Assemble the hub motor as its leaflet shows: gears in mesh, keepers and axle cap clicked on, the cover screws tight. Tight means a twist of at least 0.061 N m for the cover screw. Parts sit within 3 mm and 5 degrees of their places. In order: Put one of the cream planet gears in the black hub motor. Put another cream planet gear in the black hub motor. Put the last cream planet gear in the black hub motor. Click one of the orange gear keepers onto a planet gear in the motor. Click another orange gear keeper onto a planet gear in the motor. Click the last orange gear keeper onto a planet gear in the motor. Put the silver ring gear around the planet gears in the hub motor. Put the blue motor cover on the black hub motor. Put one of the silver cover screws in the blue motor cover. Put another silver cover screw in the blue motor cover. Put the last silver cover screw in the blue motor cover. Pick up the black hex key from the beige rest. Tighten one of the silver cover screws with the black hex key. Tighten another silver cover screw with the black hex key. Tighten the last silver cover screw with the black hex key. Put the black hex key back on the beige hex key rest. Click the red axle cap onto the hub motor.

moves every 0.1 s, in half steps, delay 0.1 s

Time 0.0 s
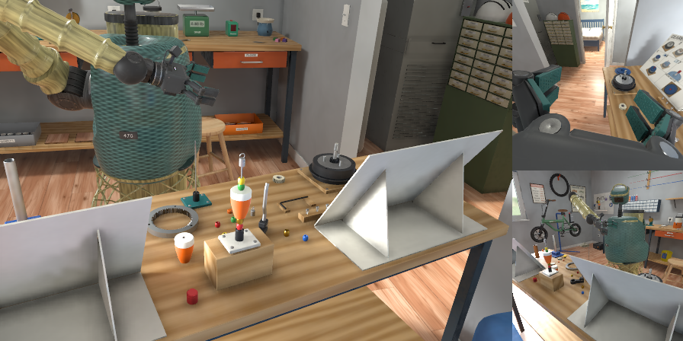C526 R469583558588527539531530410112e310517534

hold
B500500504
B500500514
B500500527
B500500539
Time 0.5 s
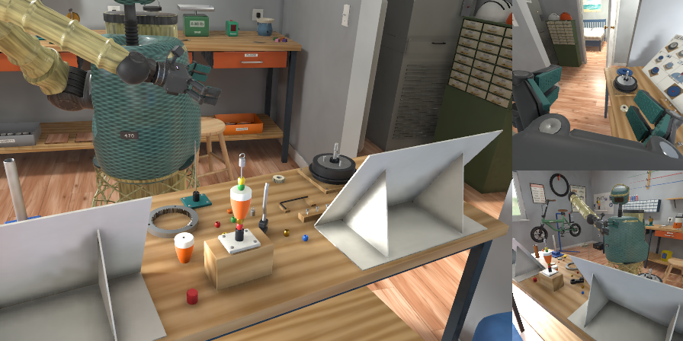C526 R471583559587527540532530410112e312517532

R502500502 B500500551
R502500502 B500500560
B500500567
R502500502 B500500571
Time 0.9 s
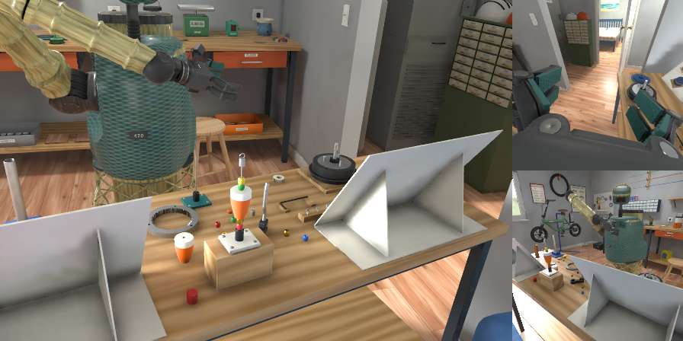C526 R484583573579527555547530417112e329517521

B500500573
B500500573
B500500569
B500500563
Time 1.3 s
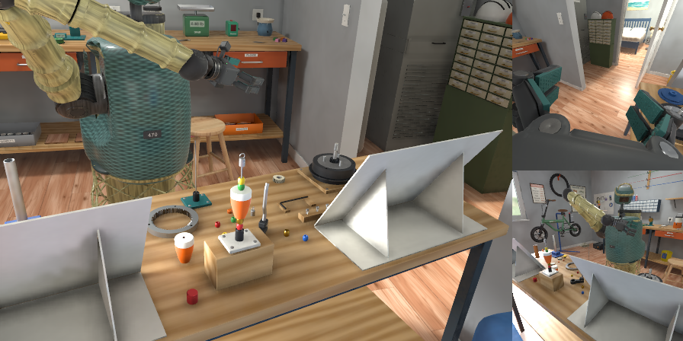C526 R497583595565527571565530430112e357517509

B500500555
B500500545
R500500498 B500500533
B500500519
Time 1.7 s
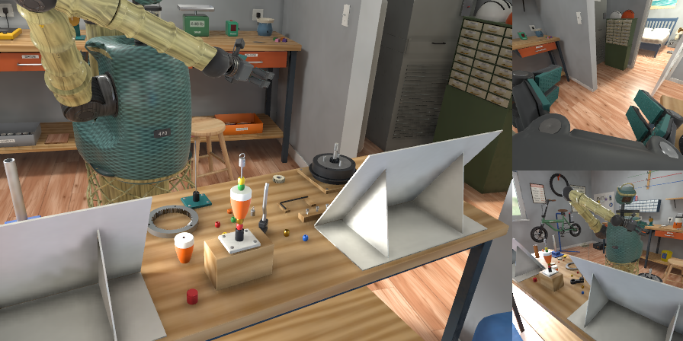C526 R502583610554527580574530440112e380517504

B500500507
R498498498
hold
hold
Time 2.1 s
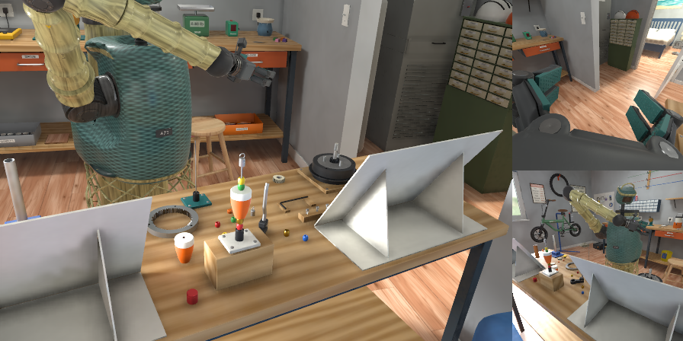C526 R503583613551527582576530443112e385517504

hold
R500494500
R500484500e500484500
R500470502e502470498
R500458502e500458502
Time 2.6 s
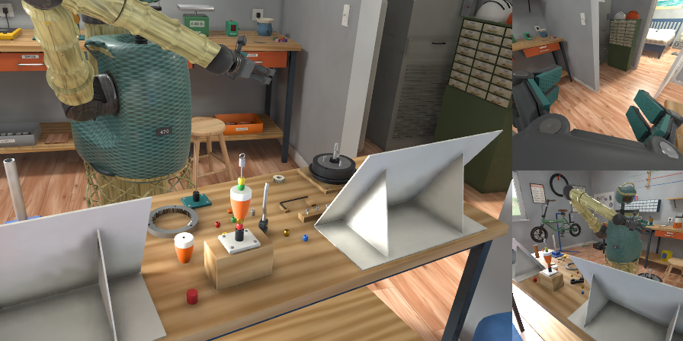C526 R503580613551527582576530442112e384515504

R500450500e493450509
R500452500e495454506
R500460502e500460502
R502462502e502462500
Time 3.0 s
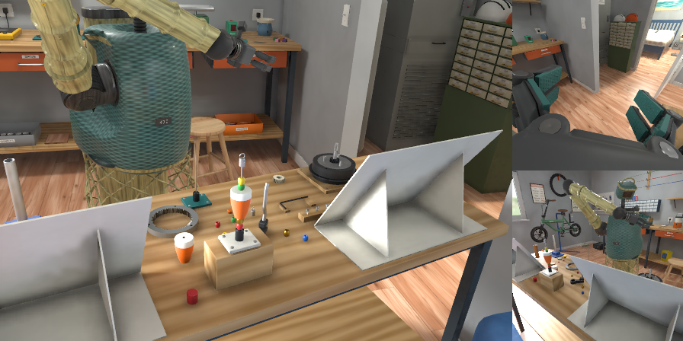C526 R503570613551527582576530442112e383505505

R500462500e502462500
R500462500e502462498
R500460500e502460498
R500458500e502458500
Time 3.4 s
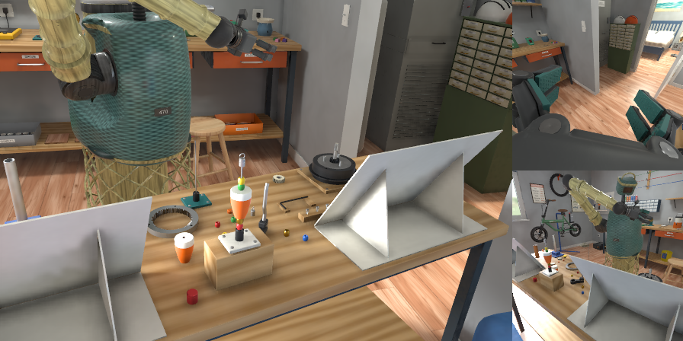C526 R503562613551527582576530442112e383496505

R500456502e500458500
R500462502e502462498
R500474500e509472491
R500488500e507486491
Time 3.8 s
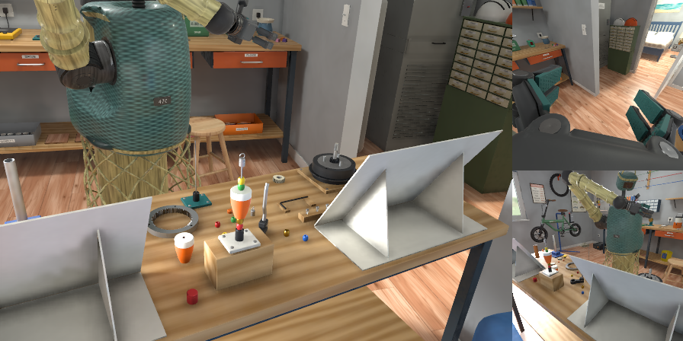C526 R503553613551527582576530442112e383487505

Re504498496
hold
hold
hold
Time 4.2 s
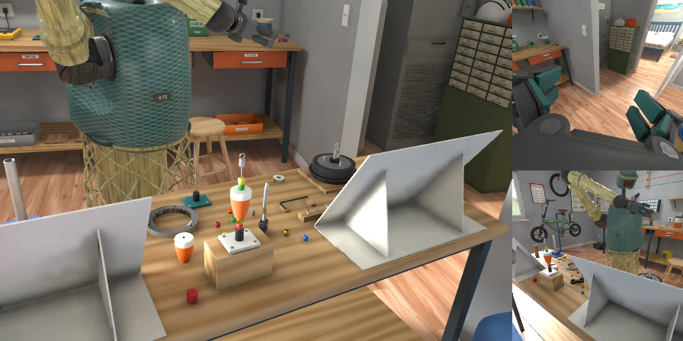C526 R503552613551527582576530442112e384485504

R502488500
R502478496498502500500
R503490490496506500500
R508512479492510503492
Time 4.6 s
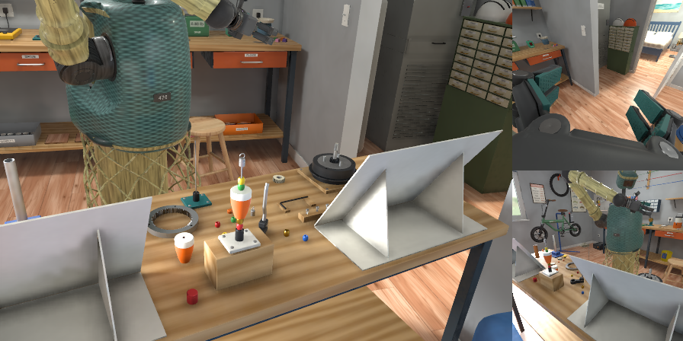C526 R503549612552528581575530441112e383483506

R517540459488516505500
R520562448484524505487
R523578440480528506500
R524586430479530510493
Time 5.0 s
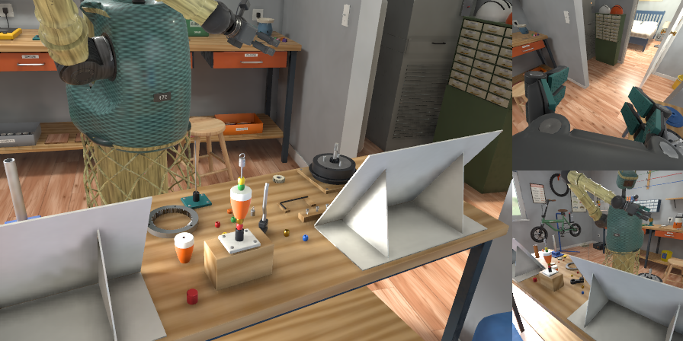C526 R506557605560535572567527431097e381484504

R524588430479532512500e519602418
R525586432479534512494e525616416
R526588428481536514500
R526586430483536515493
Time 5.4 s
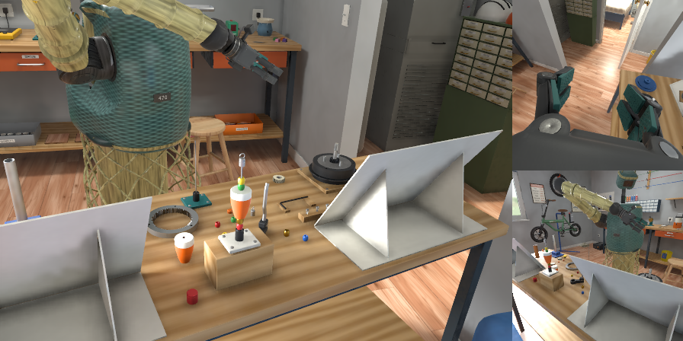C526 R511577589571550550547519414084e385504488

R525586432483534517500
R524588430484534519494
R524588430486536519500
R525586432486536519494
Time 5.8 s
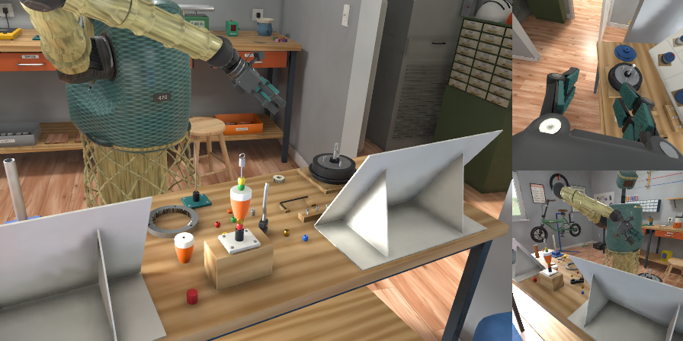C526 R516596573573564524521513403070e393514484

R525586432488536521500
R523582434490536521496
R519574440492532519500
R516562451493528517497
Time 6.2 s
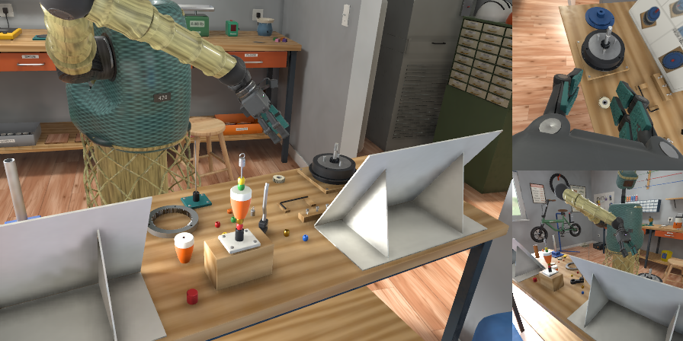C526 R521617556563577498490505401060e404517486

R513550461495522514500
R512540469497518512500
R508524479497512508500
R505514490498508504500
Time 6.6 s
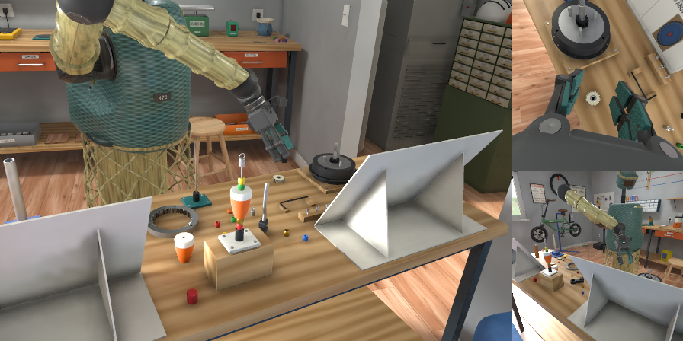C526 R524628548554583487475501403057e413520488

R502506496
hold
hold
hold
R500514502500498500496
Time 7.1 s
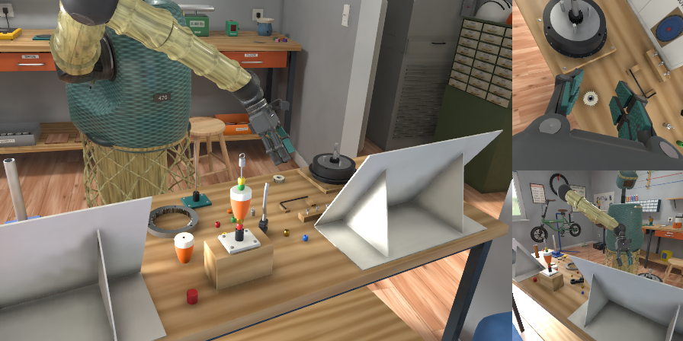C526 R524629547553584485472500404057e414520489

R500532502500496500492
R500546502500496500500
R500550502500496500500
R500544502
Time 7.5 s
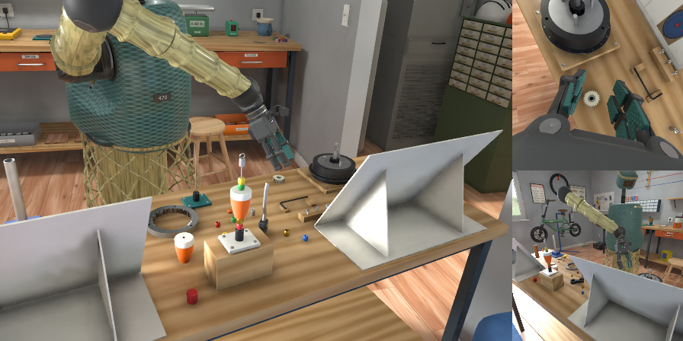C526 R524635547553584486474500403049e416524488

R500534502
R500520502
R500512502
hold
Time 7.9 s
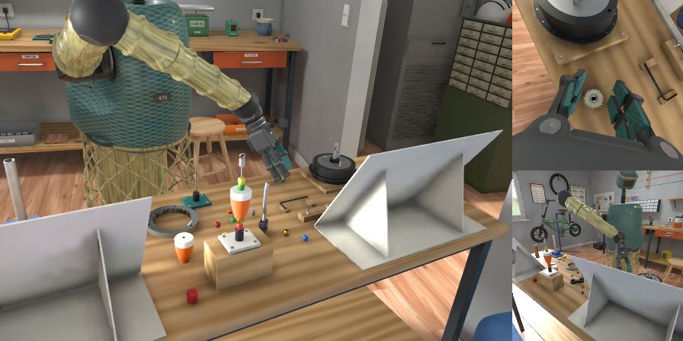C526 R524643547553584487475500403049e419530486

hold
hold
R500500500500500500460
R500500500500500500460
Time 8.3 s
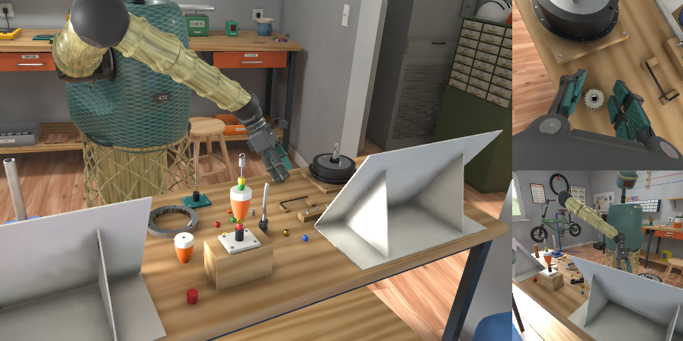C526 R524644547553584487475500403049e419531486

R500500500500500500460
R500498500500500500463
hold
hold
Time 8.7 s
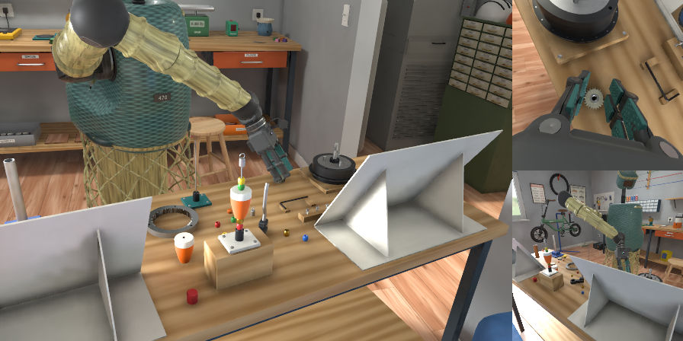C526 R524643547553583487475500403033e419531486

hold
R500504500500500500500
hold
hold
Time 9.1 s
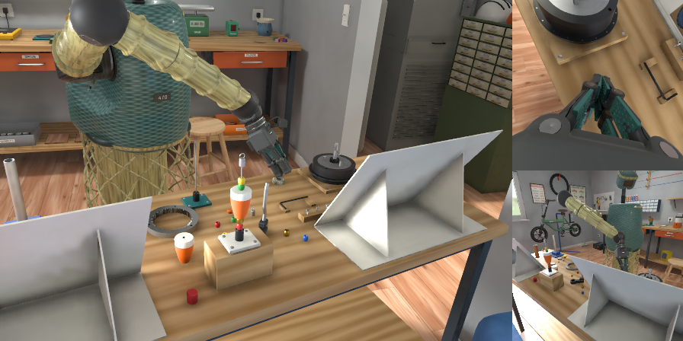C526 R524643547553584486475500403000e419530486

hold
R502496500
R502488500500500500537
R504478496
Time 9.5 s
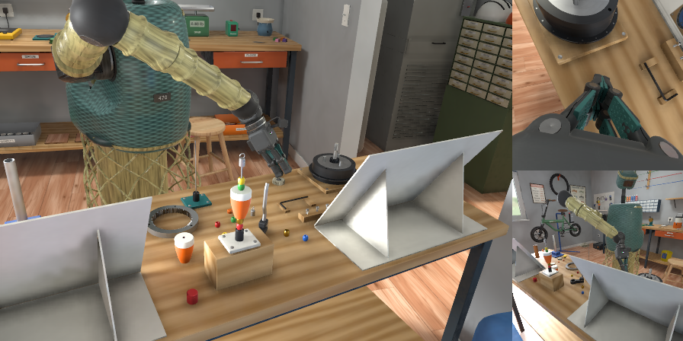C526 R524643547553584486475500403000e419530486

R505474494500500500540
R507480493500500500540
R506488496500500500519
R504494498
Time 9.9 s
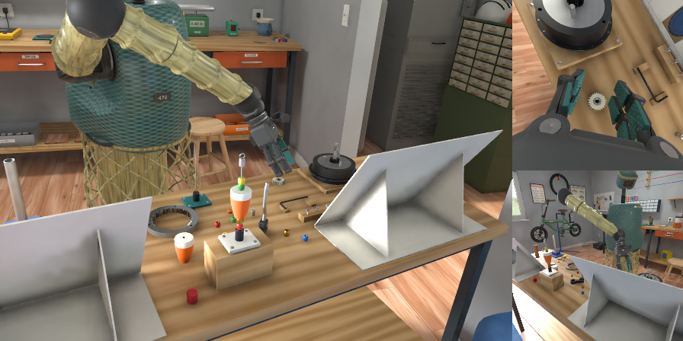C526 R525638546553584486475500403055e418527487

hold
hold
hold
R494510495500504500494
R489520489500510500492
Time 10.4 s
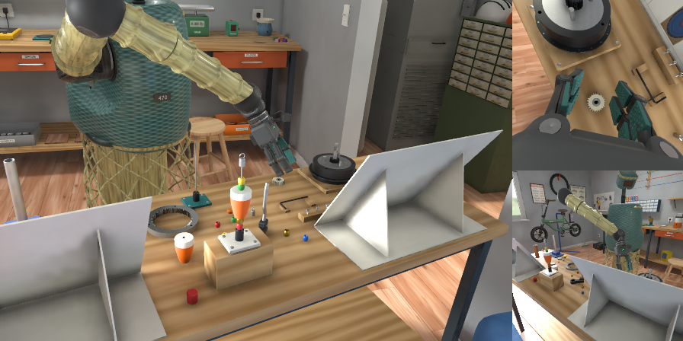C526 R526638545553584486475500403056e417526487

R491528491500510500500
R496530494500506500500
R498524498
R498516500
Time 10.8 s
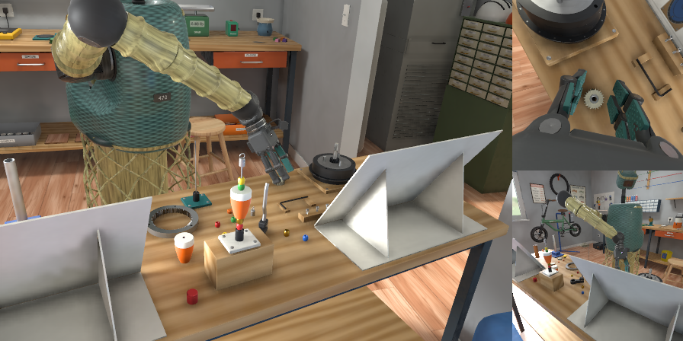C526 R524644544552584483469500405048e418531486

R500506500
hold
hold
hold
R500500500500502500460
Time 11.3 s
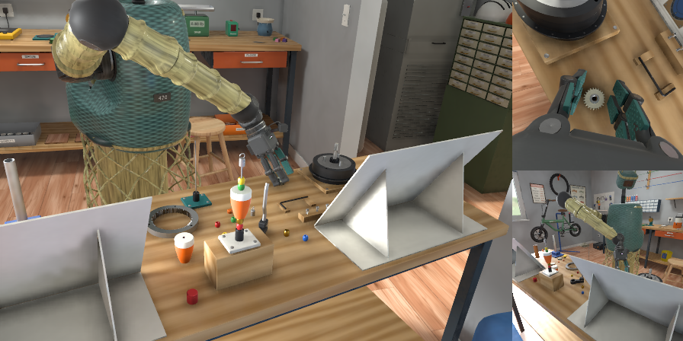C526 R524645544552584483469500405048e419532485

R500500500500502500460
R500500500500500500460
R500500500500500500490
R500500500500500500490
R500500502500500500490
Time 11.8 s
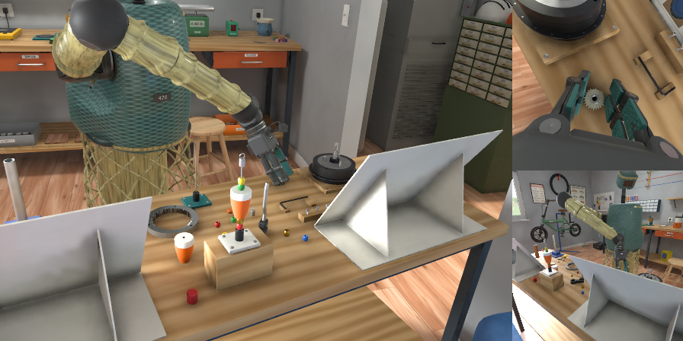C526 R524645543552584483469500405037e419532485

hold
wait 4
R500482500
R500462500
R500436500
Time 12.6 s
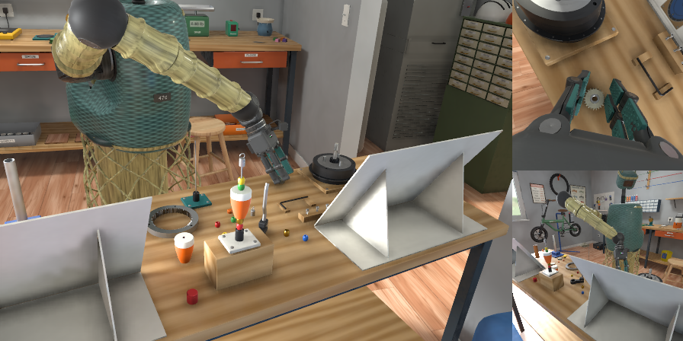C526 R524644543552584483469500405037e418531485

R500418502
R500410502
R504412502500498500500
R516414505500496500500
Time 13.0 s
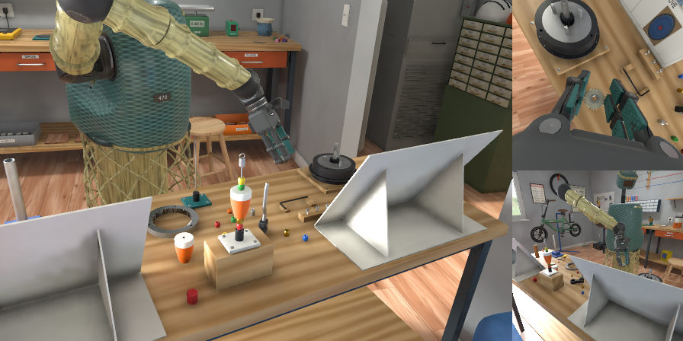C526 R524625544552583483469500405037e413519488

R533422511498494500500
R562444525498488500500
R589466533500482500500
R603486538502478500500
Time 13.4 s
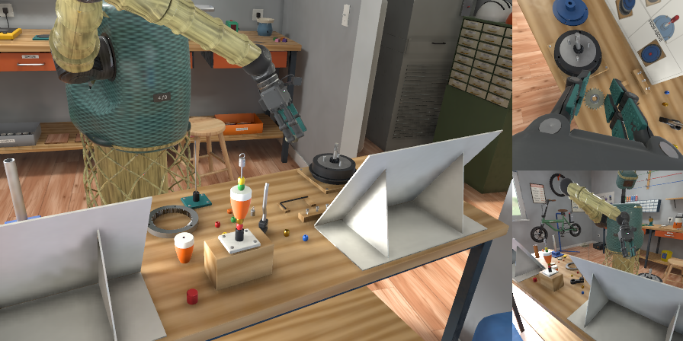C526 R534610547553584486476499403037e412510494

R603500536500476498500
R587520531500480498500
R566540525500486498500
R541556515500492498500
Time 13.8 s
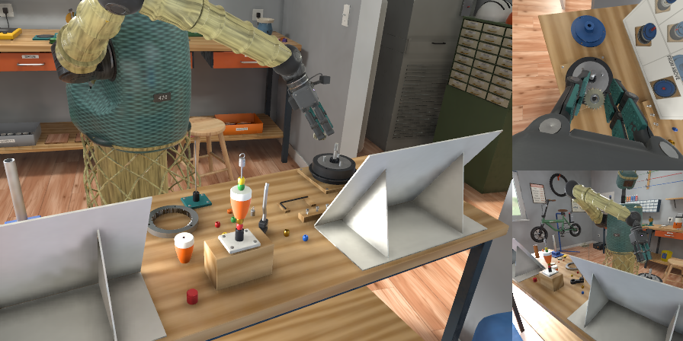C526 R555612554554584495492500400037e428516499

R519560507500496498500
R504544502
R498528502
R498514500
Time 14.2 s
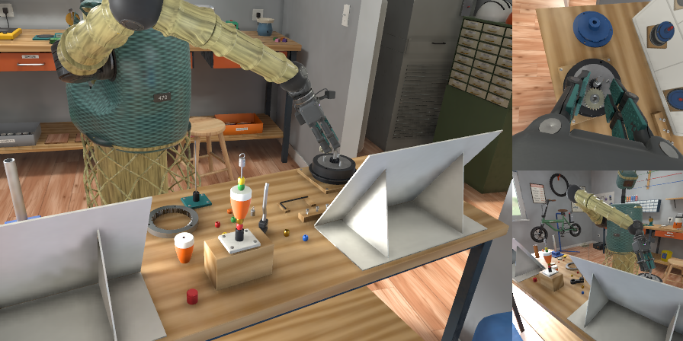C526 R559622556555584497494500400037e435523500

hold
R500500500
hold
hold
R500508502
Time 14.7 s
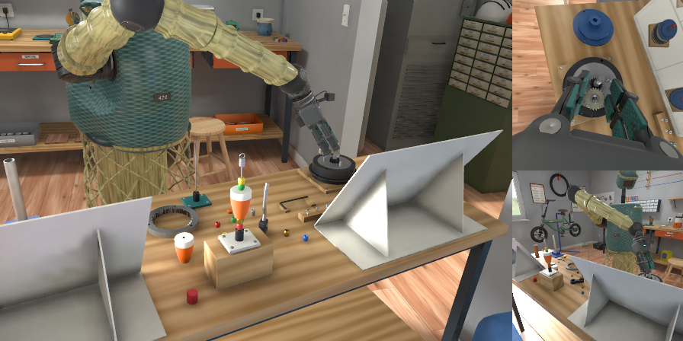C526 R559624556555583496494500400037e436524500

R500516502
R500518500
R500516500
R500514500
